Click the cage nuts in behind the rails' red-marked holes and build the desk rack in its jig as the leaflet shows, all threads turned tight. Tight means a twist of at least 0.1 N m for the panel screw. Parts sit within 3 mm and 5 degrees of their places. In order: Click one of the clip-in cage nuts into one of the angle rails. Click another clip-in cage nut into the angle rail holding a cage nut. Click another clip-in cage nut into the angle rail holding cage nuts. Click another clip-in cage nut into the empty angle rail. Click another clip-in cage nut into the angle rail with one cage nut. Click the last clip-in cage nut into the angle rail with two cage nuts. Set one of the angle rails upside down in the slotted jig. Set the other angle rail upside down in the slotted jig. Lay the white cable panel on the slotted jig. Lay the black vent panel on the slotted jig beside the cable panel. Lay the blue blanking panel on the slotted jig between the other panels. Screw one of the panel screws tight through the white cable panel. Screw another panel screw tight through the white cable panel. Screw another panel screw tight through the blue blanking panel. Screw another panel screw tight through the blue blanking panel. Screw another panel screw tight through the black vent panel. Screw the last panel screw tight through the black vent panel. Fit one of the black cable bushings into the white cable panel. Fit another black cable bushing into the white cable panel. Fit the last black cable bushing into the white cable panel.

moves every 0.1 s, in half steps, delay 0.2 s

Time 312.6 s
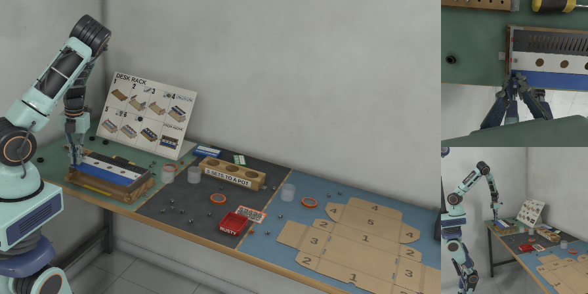C527 R385718630499600500598501480009e418588575

R498500499498610499500
R498500499498610499500
R498500499501610498500
R498500499501612498500
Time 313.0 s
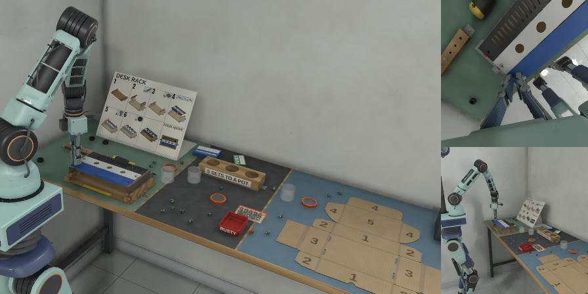C527 R385718630500600500552500415009e408583576

R500500500500610500500
R500500500500612500500
R500500500500610500500
R500500500500610500500
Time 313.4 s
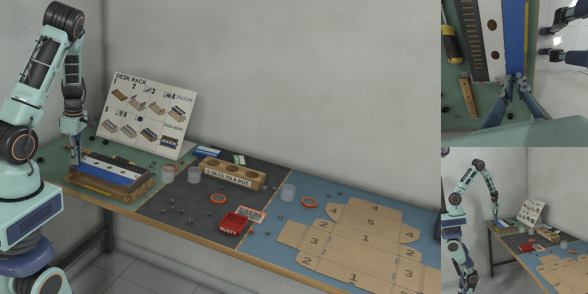C527 R385718630500600501472500404009e399580577

R500500500500610500500
R500500500501610498500
R500500500501610498500
R500500500500610500500
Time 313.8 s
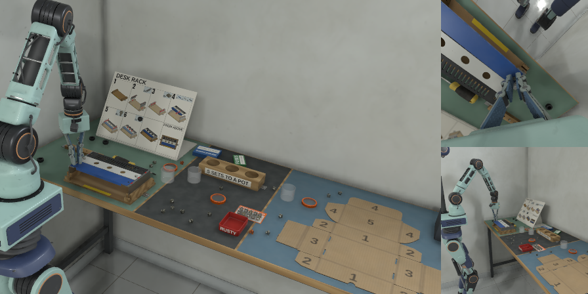C527 R385719630500600500410500455009e391578578

R500500500500610500500
R500500500500610500500
R500500500501612498500
R500500500500610500500
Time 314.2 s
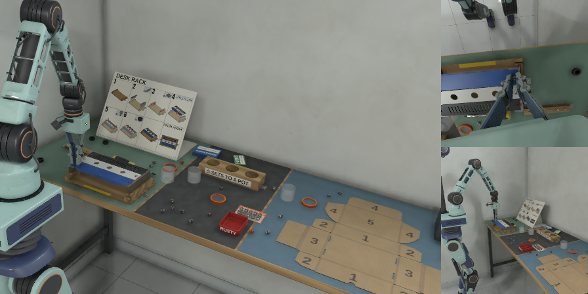C527 R385719630500600500406500535009e383577579

R500500500500610500500
R500500500500612500500
R500500500501610498500
R500500500501610498500
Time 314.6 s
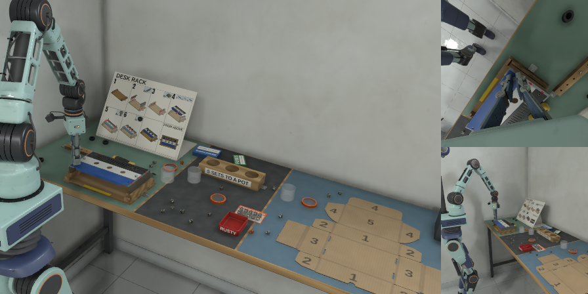C527 R385719630500600500473500596009e374578580

R500500500500610500500e469506502
R500500500500610500500
R500500500500612500500
R500500500501612498500
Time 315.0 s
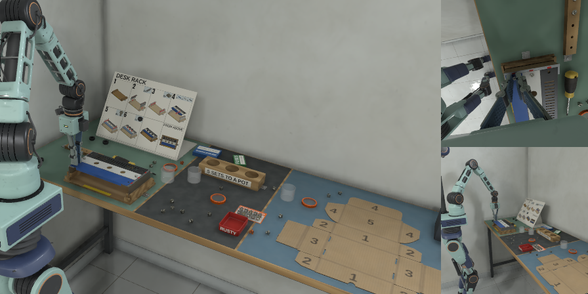C527 R385719630499600500543501590009e368579580

R500500500501610498500
R500500500500602500500
R500500500500562500500
R500500500498522499500
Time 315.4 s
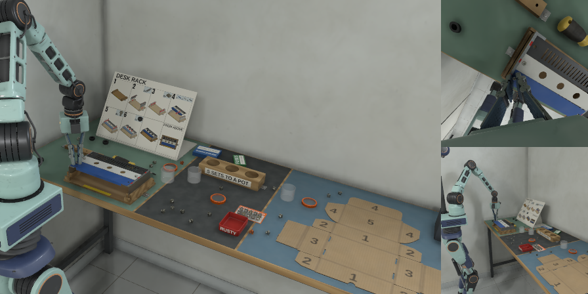C527 R385719630500600500596500529009e360580581

hold
R500500500500500500500
R500498500500498500510
R500498500500484500508
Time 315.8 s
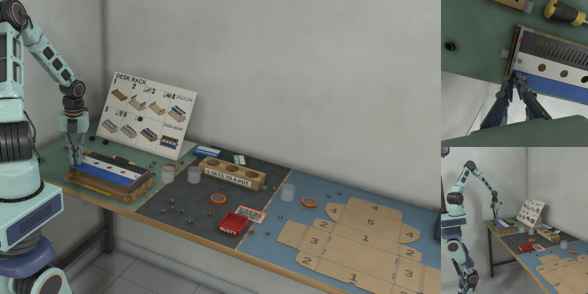C527 R385719630500600499599500511009e357582582

R500496500500464500500
R501498498500434500500
R500500500500406500500
R500500500500392500500
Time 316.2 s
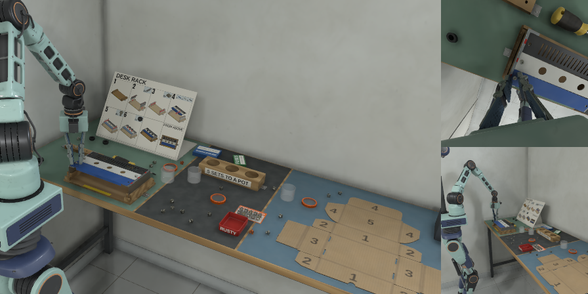C527 R385718630500600500596500529017e358581581

R500500500500390500500
R500500500499390502500
R500500500497390501500
R500500500500392500500
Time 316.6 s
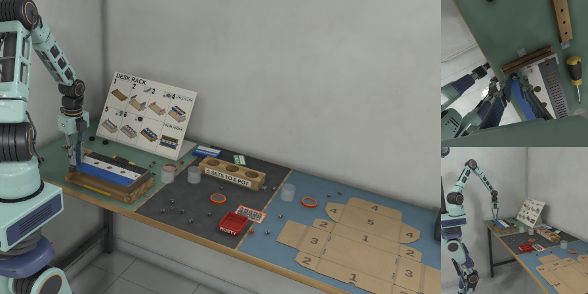C527 R385718630500600500536500593017e367578580

R500500500500392500500
R500500500500390500500
R500500500499390502500
R500500500499392502500
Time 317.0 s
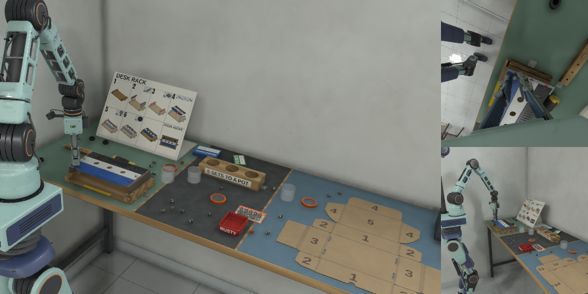C527 R385718630501600500456500590017e375578579

R500500500500392500500
R500500500500390500500
R500500500498390499500
R500500500498390499500
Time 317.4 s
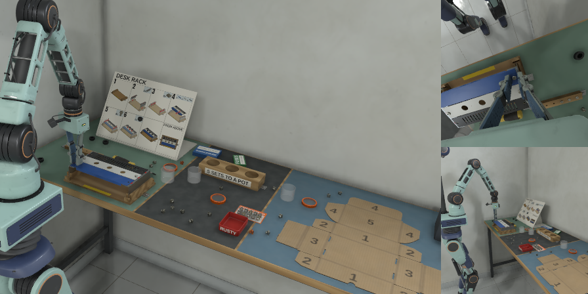C527 R385718630501600500408500539017e380577578

R500500500500392500500
R500500500499390502500
R500500500499390502500
R500500500500390500500
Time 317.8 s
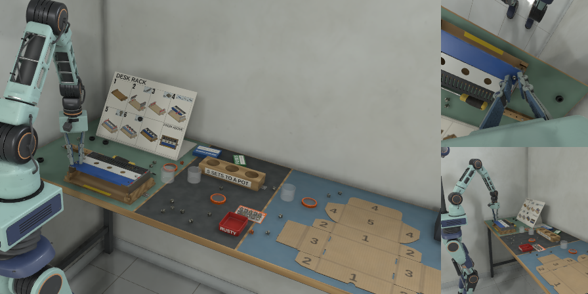C527 R385718630501600500409501459017e388578578

R501502498500390500500
R500500500500390500500
R500500500500390500500
R500500500500390500500e549514497
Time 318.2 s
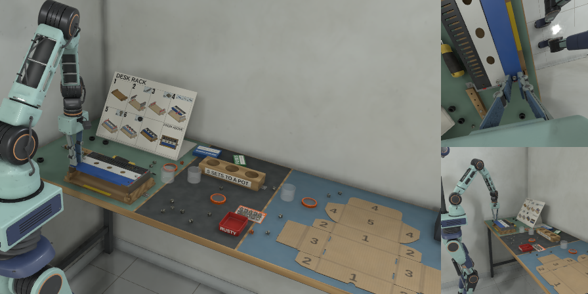C527 R385718630500600501468501405017e396579577

R500502500498392499500
R502500501499392502500
R500500500499390502500
R500500500500390500500
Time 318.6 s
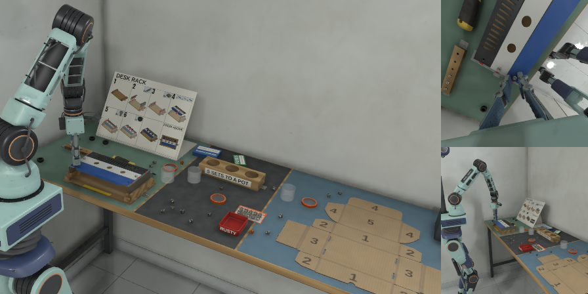C527 R385718630500600500547500412017e405582576

R498500499500390500500
R500500500500390500500
R500502500500390500500
R500502500500390500500
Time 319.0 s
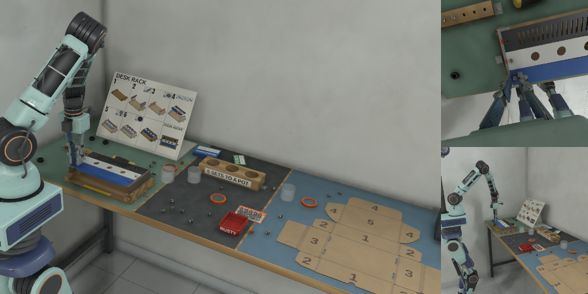C527 R385718630500600500597500475017e415586575

R500500500499396502500
R499502497497420501500e555546497
R498504499500450500500e580576496
R501502503500476500500e562562496
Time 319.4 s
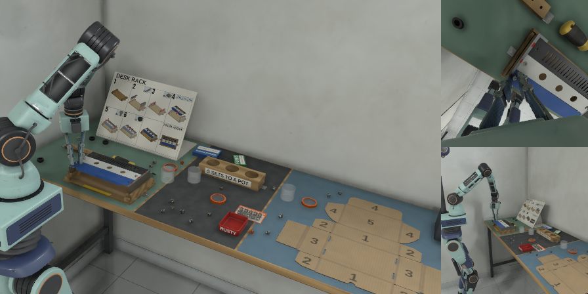C527 R385718630500600499586500551017e423592574

hold
R498502499500500500500
R498500499
R500500500500504500483
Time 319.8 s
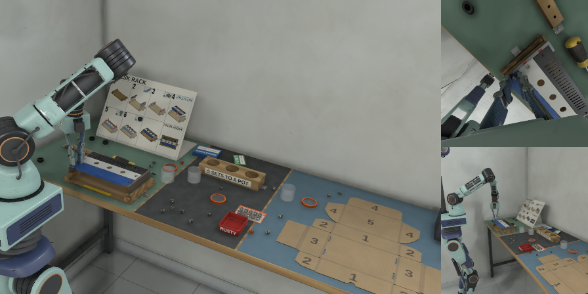C527 R385718630500600499577500564017e435603574

R500500500500516500500
R500500500500534500500
R500500500500566500500e485484500
R500500500500596500500
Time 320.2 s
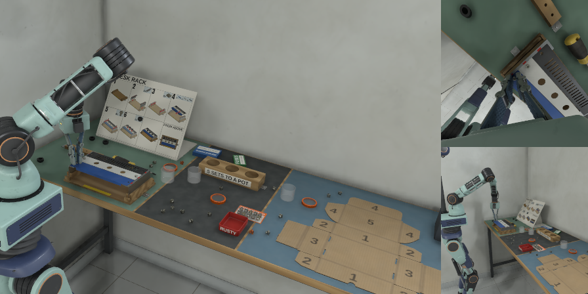C527 R385718630500600500582500557010e434602574

R500500500500608500500
R498500499500610500500
R498500499500612500500
R498500499500610500500e464472504
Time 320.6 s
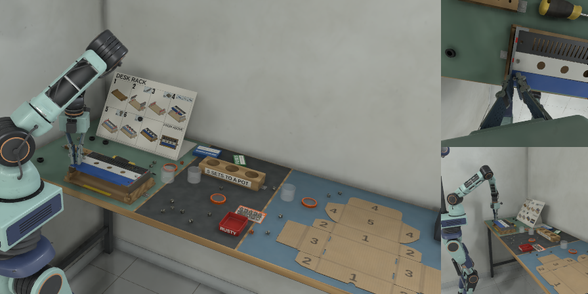C527 R385718630499600500600501491009e429597574

R498500499500610500500
R498500499500610500500
R498500499500612500500
R497500501498610499500
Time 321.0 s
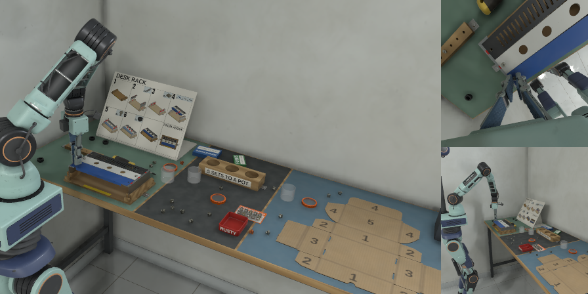C527 R385718630499600501561501421009e421590574

R497500501498610499500
R497500501501610498500e459480505
R497500501501612498500
R497500501500610500500
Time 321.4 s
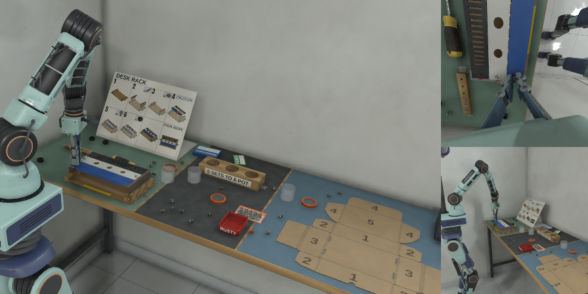C527 R385719630500600500483500402009e412585576

R497500501500610500500
R497500501501610498500
R499500502501608498500
R499500502500608500500
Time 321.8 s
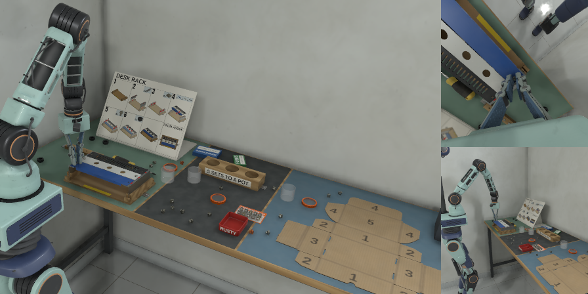C527 R385719630500600500415500447009e403581577

R499500502502612501500
R499500502501610498500
R499500502501610498500
R499498502500612500500e469496502
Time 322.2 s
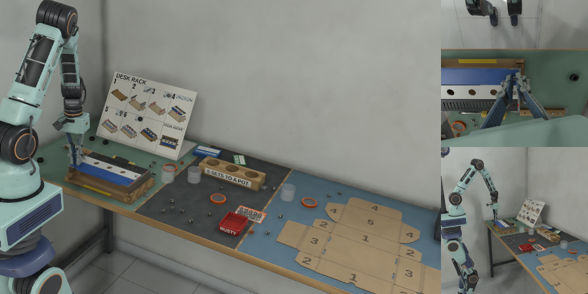C527 R385719630500600500403500525009e394579577

R501498503503610499500
R501498503501610498500
R502498501501608498500
R502498501500610500500
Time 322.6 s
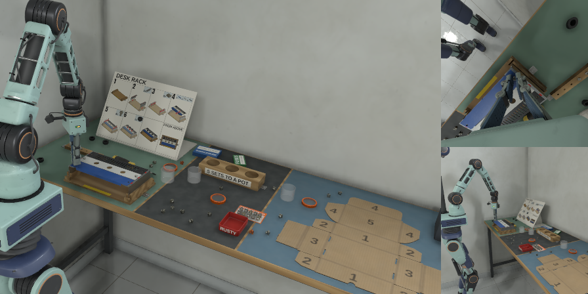C527 R385719630500600500463500593009e384578579

R502500501500612500500
R500500500501610498500
R500500500501610498500e467500501
R500500500501610498500
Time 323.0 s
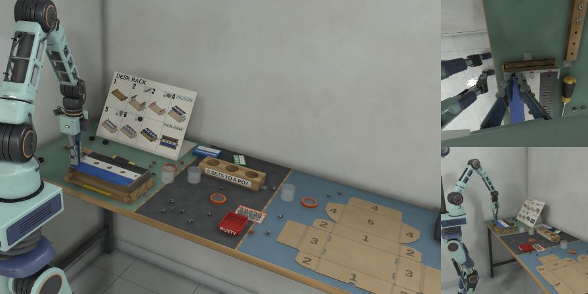C527 R385719630499600499534501594009e379578579

R500500500500612500500
R500500500500606500500
R501500498500576500500
R501500498500544500500
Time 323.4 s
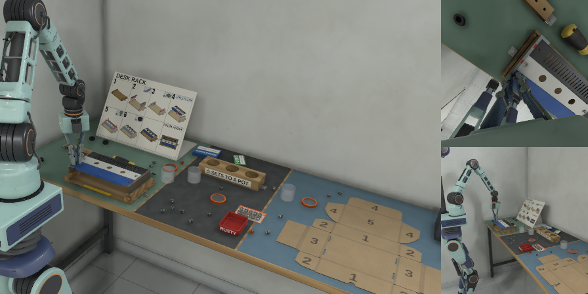C527 R385719630499600500592501540009e372578580

R499500497500520500500
hold
hold
R500500500498500499511
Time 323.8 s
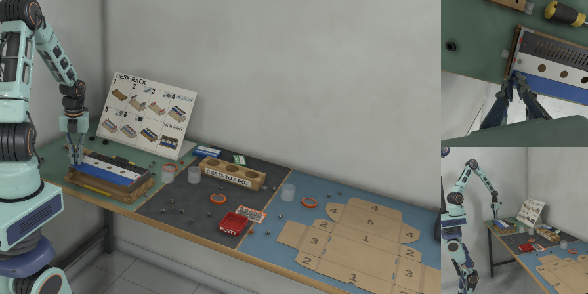C527 R385719630499600500599501511009e368578580

hold
hold
R500500500
R500500500
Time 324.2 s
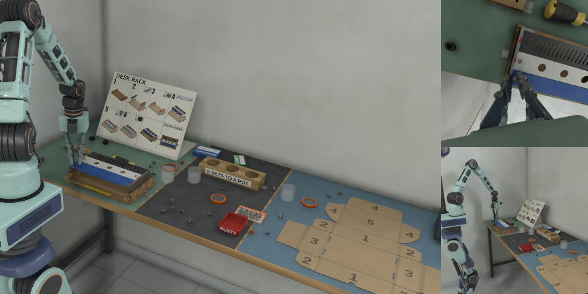C527 R385718630500600500599500511020e368579580

R500492500
R500486500
hold
hold
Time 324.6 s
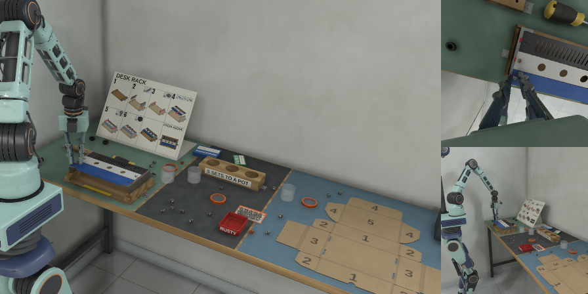C527 R385717630500600500599500511020e367578580

R502500501
hold
hold
hold
R499490508500484500500
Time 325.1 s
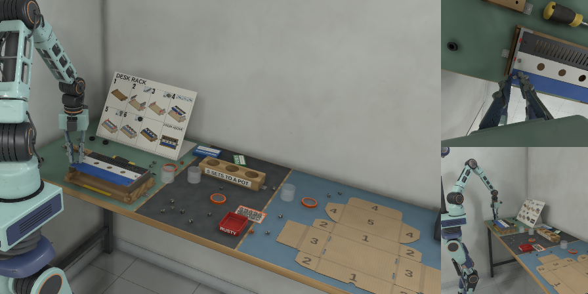C527 R385717630500600500599500511020e367578579

R496482516500466500500
R494484526500442500500
R492492534500422500500
R493498538500410500500
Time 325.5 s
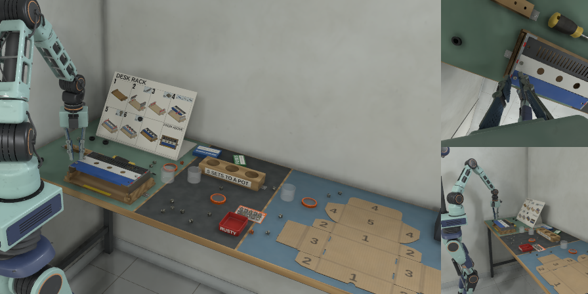C527 R384714632500600500596500528020e368577578

R491500542500404500500
R491500542500402500500e533514520
R493500543499404502500
R495500539499414502500
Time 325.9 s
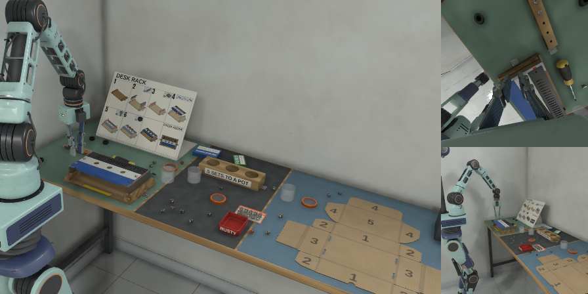C527 R382714641501600500557500582020e372579581

R492500534500426500500
R494500524502446501500
R496500516502462501500
R497500512500468500500
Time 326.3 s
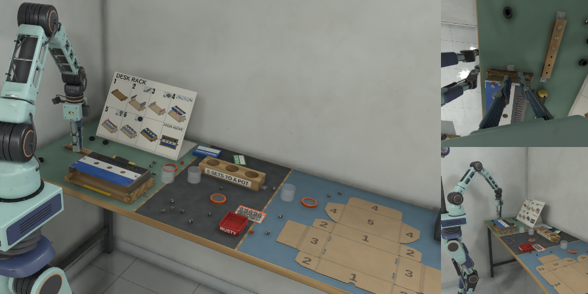C527 R381714649501600499499501600020e378582585

R496500516500462500500
R496500526500444500500
R495500533500426500500
R493500538499416502500
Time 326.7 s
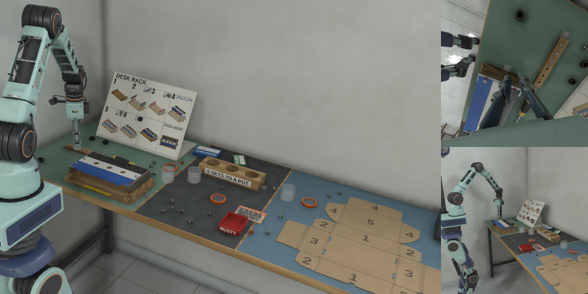C527 R380713652501600500471500596020e380584587

R493502538499414502500
R495500533500426500500
R494500524500444500500
R495500517502458501500
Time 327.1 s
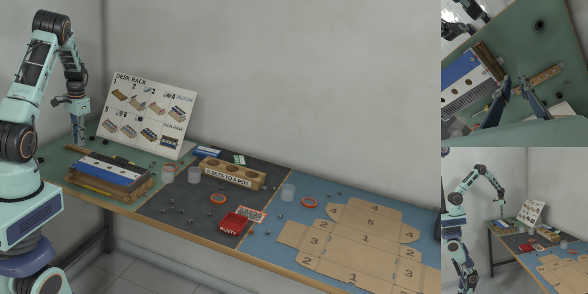C527 R379714660500600499421501561020e385589591

R498500516502466501500
R498500516500462500500
R495502522500450500500
R491500531500430500500
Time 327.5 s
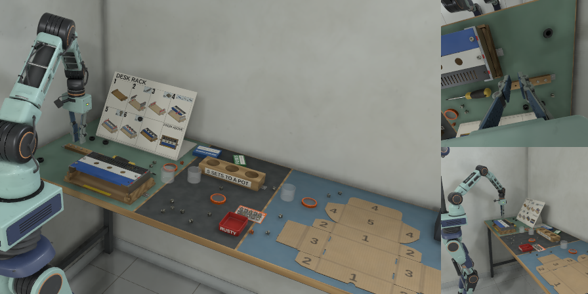C527 R378713664500600500406500533020e388592593

R493500538500416500500
R493500543500406500500e528538522
R491502542500402500500e528542522
R491504542500404500500
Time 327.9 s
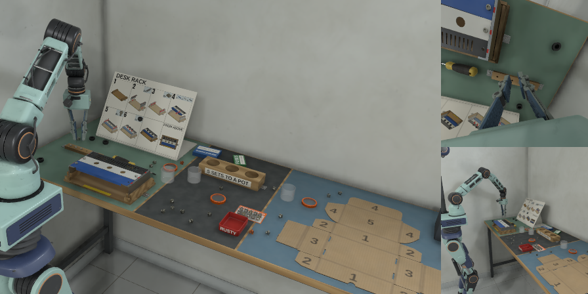C527 R377713671500600500402500479020e391597597

R492510540500406500500
R494528534502422501500
R496546526502440501500
R496554516500464500500
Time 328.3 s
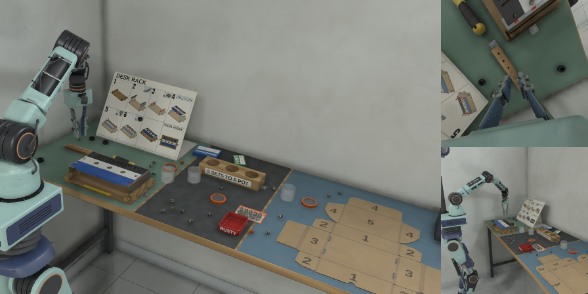C527 R375715680500600500439500421020e395607602

R497554507500482500500
R499534502
R500514500
hold
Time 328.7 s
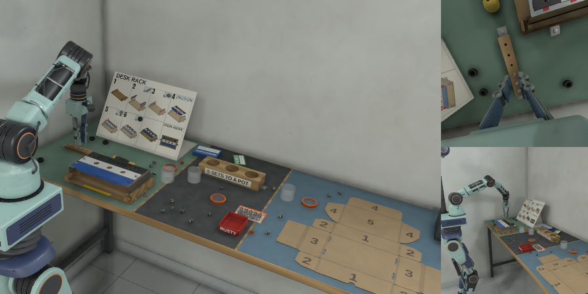C527 R374726683500600500459500409020e396616607

hold
hold
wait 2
R500510500500498500497
R502520501
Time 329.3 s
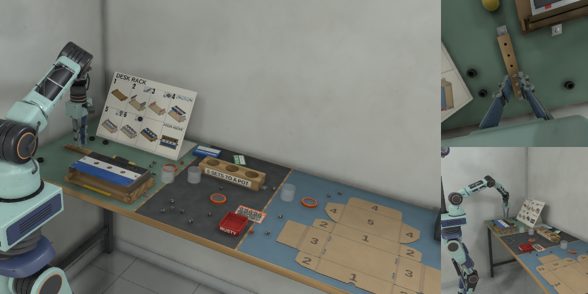C527 R374727683500600500459500409020e396617607

R501526503
R499522502
R500514500
hold
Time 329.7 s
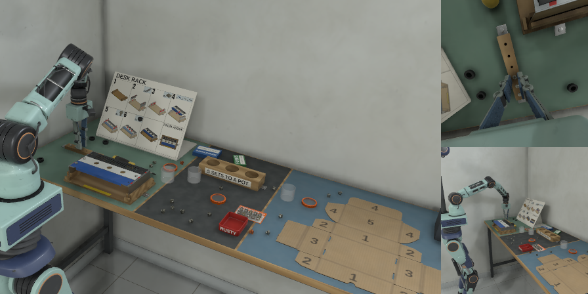C527 R374730683500600500460500408017e396619608

hold
hold
R500504500500500500483
hold
hold
